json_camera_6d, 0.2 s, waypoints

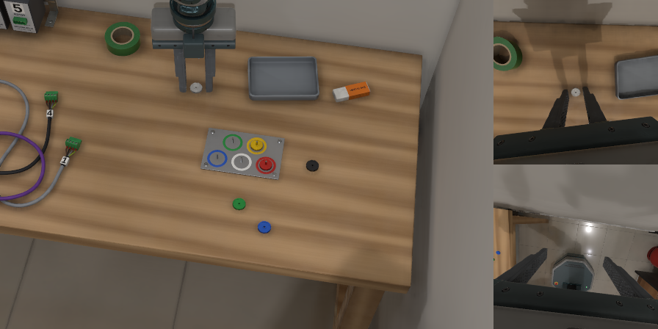R 119 316 813, -3 51 86, -15 85 -51, 128. L -86 -139 1399, -3 51 86, 100 -1 4, 33. Camera 1152, 3 -51 -86
{"right": {"position": [0.119, 0.316, 0.813], "rotation": [0.988, 0.142, -0.052, -0.149, 0.848, -0.509], "gripper": 0.128}, "left": {"position": [-0.086, -0.139, 1.399], "rotation": [-0.025, -0.858, 0.512, 0.999, -0.006, 0.039], "gripper": 0.033}}

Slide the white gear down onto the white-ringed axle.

{"right": {"position": [0.118, 0.316, 0.813], "rotation": [0.988, 0.142, -0.053, -0.149, 0.848, -0.508], "gripper": 0.128}, "left": {"position": [-0.086, -0.136, 1.404], "rotation": [-0.026, -0.858, 0.513, 0.999, -0.007, 0.038], "gripper": 0.033}}
